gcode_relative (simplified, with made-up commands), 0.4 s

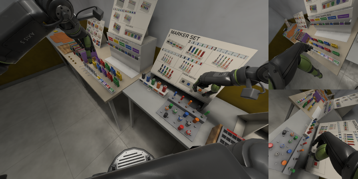R 301 -395 181, 6 -11 -99, 87 50 0, 13, tips 15 27 124, 16 66 125, 6 44 75, -10 40 66, -21 39 59. L 554 98 301, 0 0 -100, -100 0 0, 96, tips 15 12 123, 21 -106 124, 4 -106 125, -13 -107 122, -28 -104 102. Base. Camera 97 -19 523, 64 -14 -75, -21 -98 0

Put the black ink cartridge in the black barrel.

T1 G91 G1 X-31.3 Y-18.5 Z-50.2 A4.8 B2.3 C0.1 S12.7
T2 G91 G1 X-0.8 Y0.1 Z0.3 A0.1 B-0.1 C0.0 S96.0
